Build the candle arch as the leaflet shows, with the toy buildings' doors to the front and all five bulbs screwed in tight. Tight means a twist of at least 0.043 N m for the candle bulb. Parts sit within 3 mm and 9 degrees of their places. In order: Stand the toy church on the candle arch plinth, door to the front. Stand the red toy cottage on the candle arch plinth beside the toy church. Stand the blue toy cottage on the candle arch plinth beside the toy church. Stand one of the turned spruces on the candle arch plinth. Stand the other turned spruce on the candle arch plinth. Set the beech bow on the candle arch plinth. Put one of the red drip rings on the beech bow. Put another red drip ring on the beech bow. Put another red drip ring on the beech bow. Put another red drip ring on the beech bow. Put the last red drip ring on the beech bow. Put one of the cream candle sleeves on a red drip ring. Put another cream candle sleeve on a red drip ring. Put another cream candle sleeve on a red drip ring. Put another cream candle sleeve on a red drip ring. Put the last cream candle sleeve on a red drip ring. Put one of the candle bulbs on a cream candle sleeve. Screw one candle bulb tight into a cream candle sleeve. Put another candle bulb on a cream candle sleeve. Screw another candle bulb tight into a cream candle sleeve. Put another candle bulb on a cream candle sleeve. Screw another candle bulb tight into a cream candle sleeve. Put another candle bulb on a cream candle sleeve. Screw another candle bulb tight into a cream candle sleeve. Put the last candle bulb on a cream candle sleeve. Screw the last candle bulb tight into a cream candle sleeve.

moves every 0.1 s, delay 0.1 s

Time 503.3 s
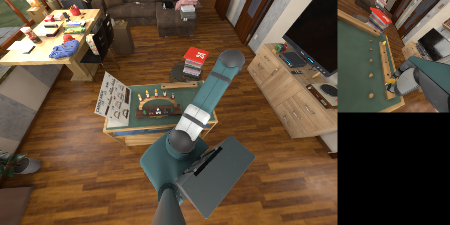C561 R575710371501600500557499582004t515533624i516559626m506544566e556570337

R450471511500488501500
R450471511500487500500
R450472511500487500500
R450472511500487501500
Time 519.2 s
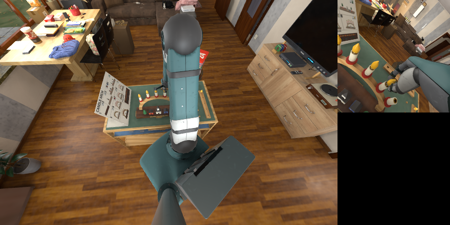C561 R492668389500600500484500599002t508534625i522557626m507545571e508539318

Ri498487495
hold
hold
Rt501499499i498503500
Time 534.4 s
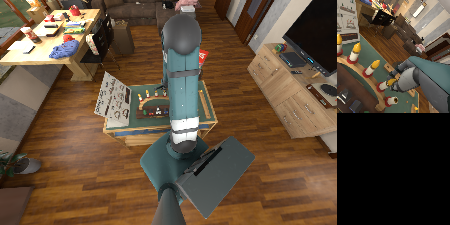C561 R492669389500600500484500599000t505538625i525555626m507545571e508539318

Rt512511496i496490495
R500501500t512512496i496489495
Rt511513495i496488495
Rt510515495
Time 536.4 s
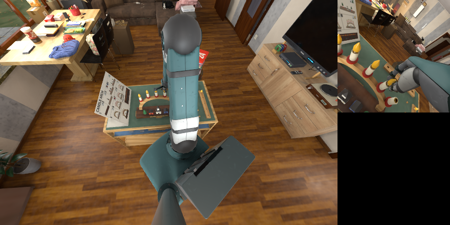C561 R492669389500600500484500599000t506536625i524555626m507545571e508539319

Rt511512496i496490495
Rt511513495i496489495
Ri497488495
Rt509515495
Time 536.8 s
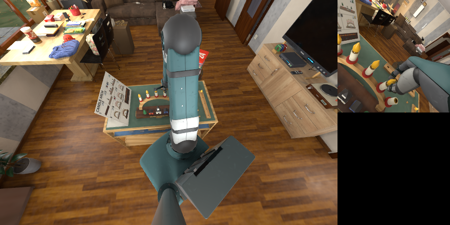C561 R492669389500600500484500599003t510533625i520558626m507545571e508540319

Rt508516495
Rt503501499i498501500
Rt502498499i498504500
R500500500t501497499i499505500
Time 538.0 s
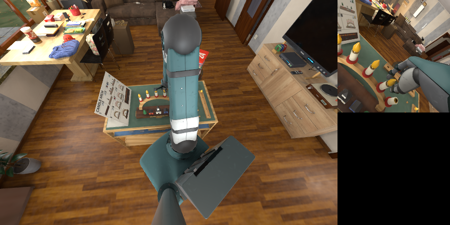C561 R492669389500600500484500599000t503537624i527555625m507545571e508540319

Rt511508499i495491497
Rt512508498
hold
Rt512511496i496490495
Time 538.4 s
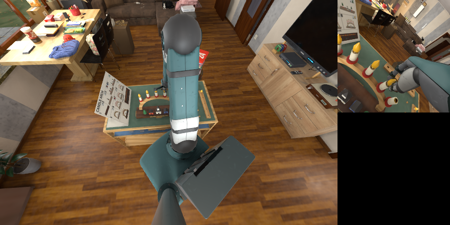C561 R492669389500600500484500599000t506536625i524555626m507545571e508540319

Ri496489495
R500501500t511514495
Ri497487495
Rt509516495
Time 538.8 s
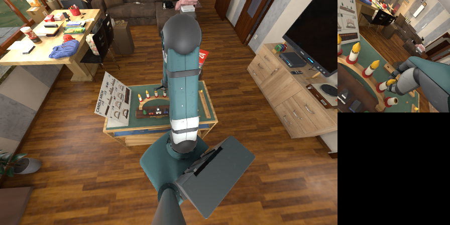C561 R492669389500600500484500599004t511533625i520558626m507545571e508540319

hold
Rt502499499i499503500
Rt502496499i499506500
Rt500497500i500505500
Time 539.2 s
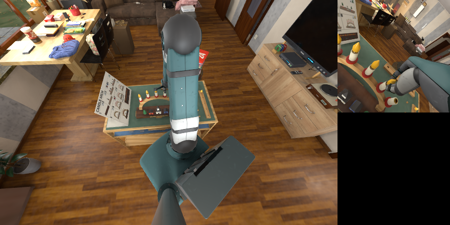C561 R492669389500600500484500599006t514532625i516559626m507545571e507540319

Rt495499500i505502500
Rt490502500i510498500
Rt488506500i512495500
Rt492507500i508494500
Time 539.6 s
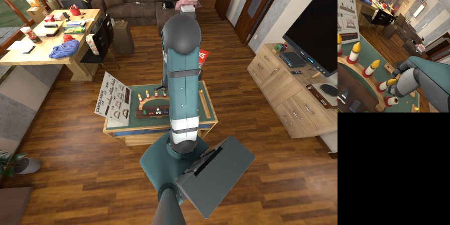C561 R492669389500600500484500599010t510529624i521563626m507545571e508540319

Rt500509500i501492499
Rt508512499i495488497
Rt511513497i493486495
Rt512508499i495491497
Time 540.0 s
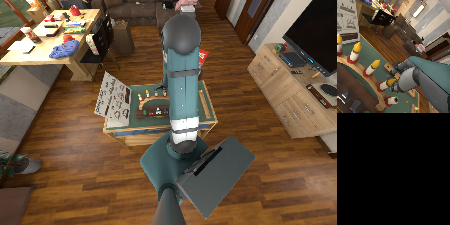C561 R492669389500600500484500599000t504538625i527555626m507545571e508540319

hold
hold
Rt511508498
Rt511509498i497491496
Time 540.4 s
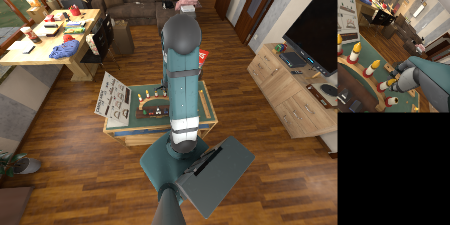C561 R492669389500600500484500599000t505537625i524555626m507545571e507540319

hold
Ri497491496
hold
Rt511510497
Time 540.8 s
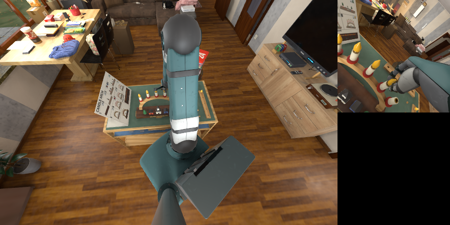C561 R492669389500600500484500599000t505536625i523556626m507545571e508540319

Rt508511497i498490496
Rt504504499i500497498
Rt499497500i502504500
Rt499496500i502505500
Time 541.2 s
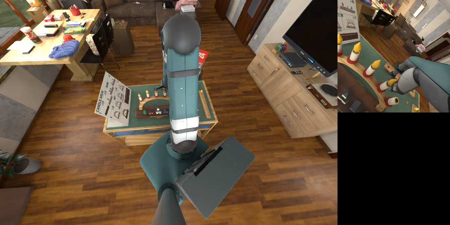C561 R492669389500600500484500599000t505536624i523556625m507545571e508540319

Rt502495500i499505500
Rt505495500i495505500
Rt508496500i492504500
Rt501500500i499500500
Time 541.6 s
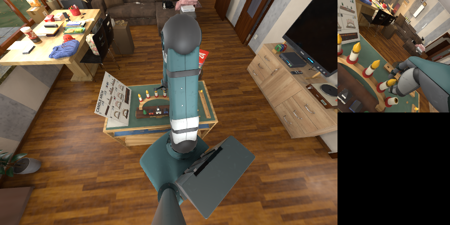C561 R492669389500600500484500599007t507531624i523562625m507545571e508540319

Rt500501500i499500500m500500501
Rt504499500i497501500m500499503
Ri495502500m500499503
R500498500t505496500i497504500
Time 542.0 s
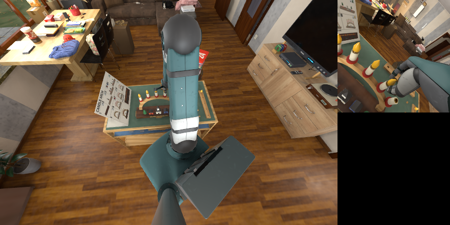C561 R492669389500600500484500599009t511530624i519563625m507545572e508540319

R500488500t502497500
R501478500
R502476500
R505482502500501500500
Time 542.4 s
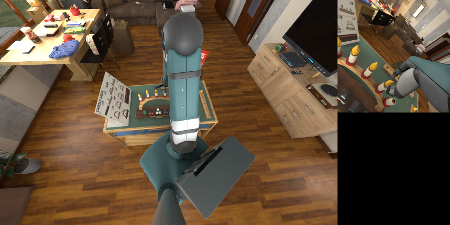C561 R492665389500600500484500599014t515527624i516567625m507544574e508538315

R512492507500503500500
R520502511500505500500
R528512514499507500500
R535519517500509500500
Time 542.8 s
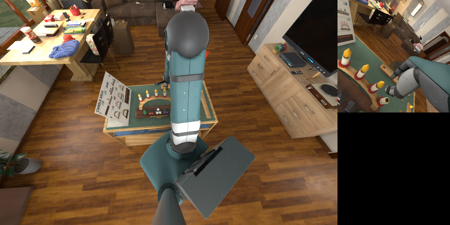C561 R497661391500600500488500599014t515527624i516567625m507544574e510536312

R541524520500510500500
R545527522500511500500
R547528523500511500500
R548529522501510499500
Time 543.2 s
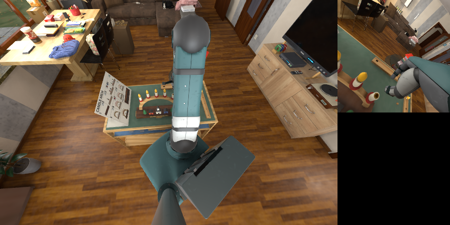C561 R512670399500600500502500600014t515526624i516567625m507544574e515542324

R548528522501509499500
R547528522501509499500
R547528522500509500500
R547528522500509500500
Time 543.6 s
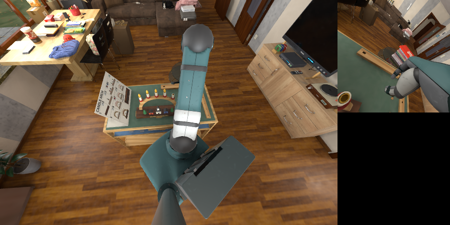C561 R530681408500600500515500599014t515526624i516567625m507544574e523552336

R547528522501508500500
R547528521501507499500
R547528521501507499500
R547528522501507500500
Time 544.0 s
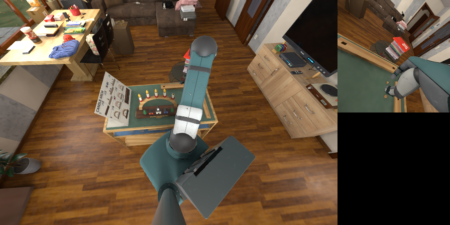C561 R549693417500600500527500596014t515526624i516567625m507544574e533565345

R547528522501507500500
R546528522501506500500
R543526520500505499500
R539524518500505499500
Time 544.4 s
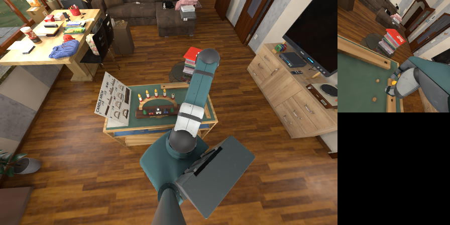C561 R567705426500600500536500593014t515526624i516567625m507544574e542580351

R534520516501504500500
R528517513501504500500
R521512510
R515509507501501499500
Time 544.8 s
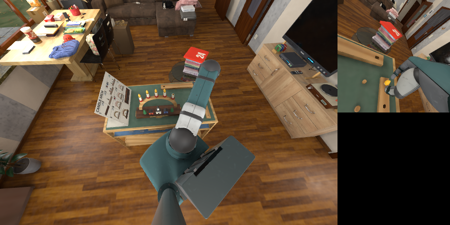C561 R581713433499600499542501591014t515526624i516567625m507544574e549594353

hold
R503501501
hold
hold
hold
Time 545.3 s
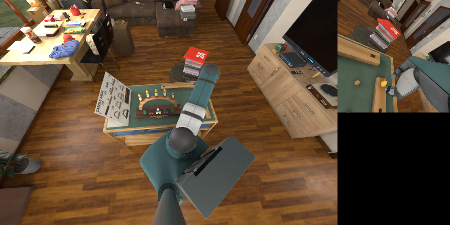C561 R585716435500600500543500590014t515526624i516567625m507544574e550598353

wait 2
R502508505
R504516510
R504522509
R502523505
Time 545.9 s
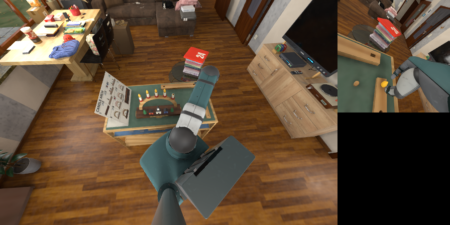C561 R586719437500600500543500590014t515526624i516567625m507544574e551603354

R501521501
R500517500
R500509500
hold
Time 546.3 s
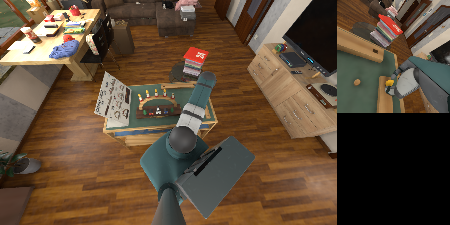C561 R587727438500600500543500590014t515526624i516567625m507544574e551612355

R500500500
hold
R500500500t500505500i500495500
R500499499
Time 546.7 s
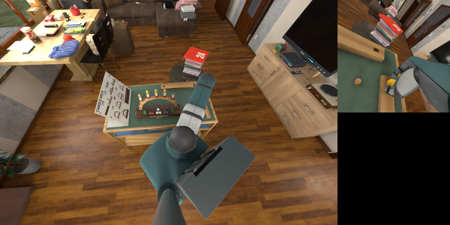C561 R586728438500600500543500590014t515526624i516567625m507544574e551613355

Ri500495500
Rt500503500i500495500
R500500499t500503500i500495500
Rt500499500i500499500
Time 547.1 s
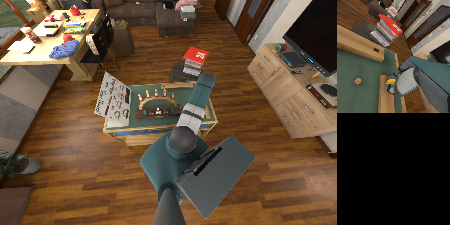C561 R586728438500600500543500590007t515531624i516562626m507544574e551612355

Rt500505499i501494498
Rt501511497i502488496m500500497
Rt501516495i502485494
Rm500500497
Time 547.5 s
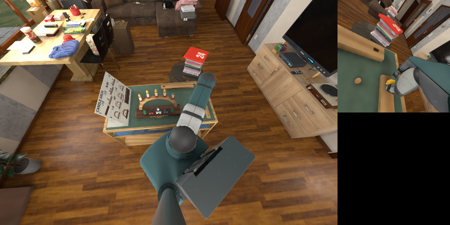C561 R586728438500600500543500590005t515532624i516560625m507544573e551612355

R500501500t501515495i502485495m500500497
Rm500500497
Ri503485495m500500497
Ri503484494m500500497
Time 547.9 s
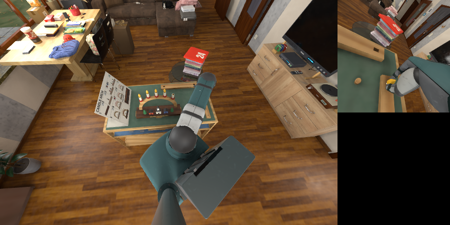C561 R586728438500600500543500590004t515533624i516560625m507544569e551612355

hold
R499495499m500500497
R499486499
R495479497m500500497
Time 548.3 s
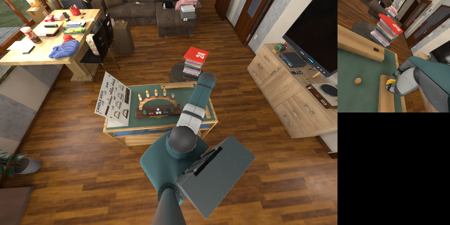C561 R586728437500600500543500590004t515533624i516559625m507544566e551612355

R489476493500499500500
R480475488499498500500
R472474483499496500500
R465473479499495500500
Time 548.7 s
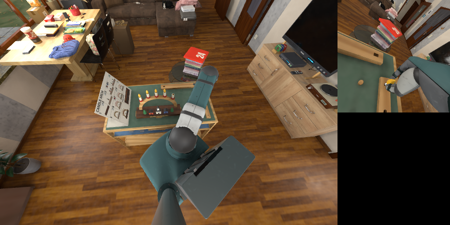C561 R582719435500600501541499591004t515533624i516559625m507544563e549600354

R460472476499495500500
R458472475499494500500
R457472475498493500500
R458473476498493500500
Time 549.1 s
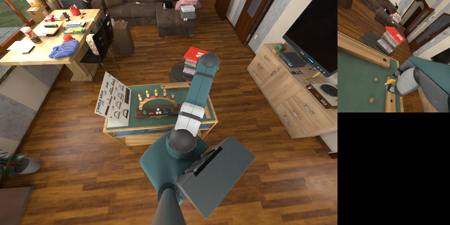C561 R567707425501600500535499594004t515533624i516559625m507544563e543582351

R458473476499493500500
R457473476499493500500
R457472475499493500500
R457472475499492500500
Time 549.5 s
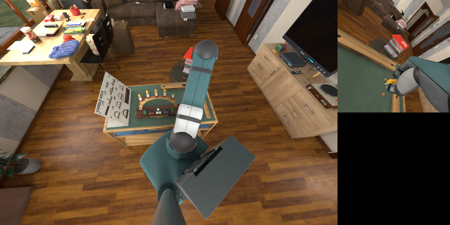C561 R550696415502600499525500597004t515533624i516559625m507544563e534566346

R457473475498492500500
R457473476498491500500
R456472476499491500500
R458473477499491500500
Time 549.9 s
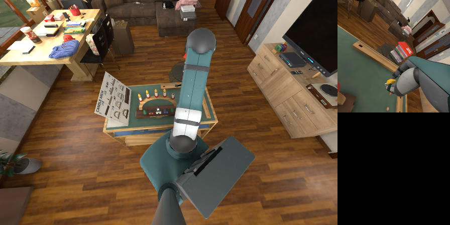C561 R534685405503600498514501599004t515533624i516559625m507544563e525553337

R460475478499491500500
R464479480499492500500t502515495m500501500
R469483483499492500500
R474488486499493500500
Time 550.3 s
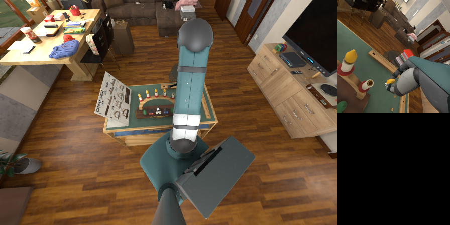C561 R518675396503600498502501600004t515533624i516559625m507545563e517544326

R478494489499495500500
R484502492499497500500
R491508497500498500500
R496509499
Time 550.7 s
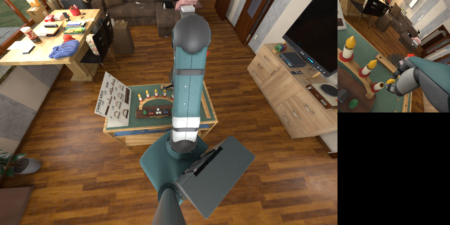C561 R510672391504600498494502600004t515533624i516559625m507545563e514541322

R499505500
hold
hold
hold
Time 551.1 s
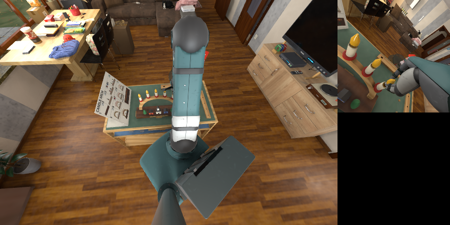C561 R509674390504600498493502600004t515533624i516559625m507545563e514542323

hold
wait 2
R500500500500501501500
R500500500501503502500
R500501499502503502500
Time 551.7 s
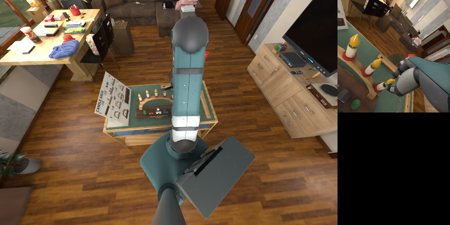C561 R509674391503600498494502600004t515533624i516559625m507545563e514542323

R500503499
R500504500
R500504501
R500504501
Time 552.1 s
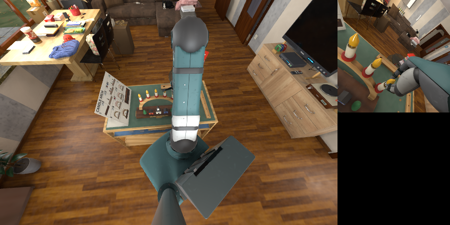C561 R509675390502600500496500600004t515533624i516559625m507545563e514543324

R500504500
R499503500
R499502499500502501500
R498501499500502502500t503515495
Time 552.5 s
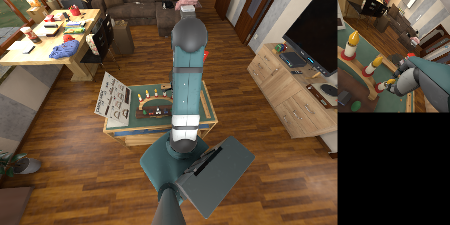C561 R509677391501600500497500600004t515533624i516559625m507545563e513544326

hold
R500500500500499500500
R500500500500499499500
hold
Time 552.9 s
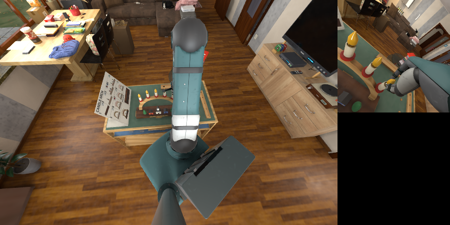C561 R509677390501600500498500600004t515533624i516559625m507545563e513544326

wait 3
Rt501509497i501491497m500500501
Rt500497500i500503500m500500502
Rt499495500i501505500m500500503
Rt496497500i505503500
Rt491501500i509499500m500500502
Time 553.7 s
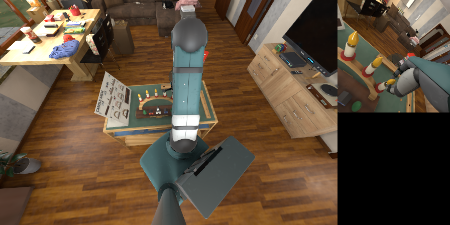C561 R509677390501600500497500600008t514530624i516562625m507545565e514544326

Rt489505500i511495500m500500502
Rt492507500i508494500
Rt499508500i502493499m500500502
Rt506511499i496489497
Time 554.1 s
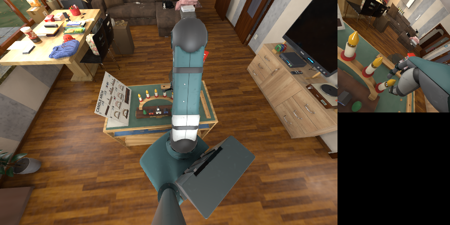C561 R509677390501600500497500600004t503533624i528559626m507545567e514544326

Rt510513498i493486496
Rt511508499i494490497
Ri495491497
Rt511508498i496491496
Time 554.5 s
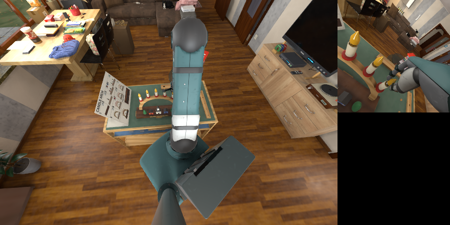C561 R509676391501600500497500600000t506538624i525554626m507545569e514543326

Rt511510496i496490495m500500501
Rt511511496i496490495
Rt511512495i496489495
Rt509514495i496488495
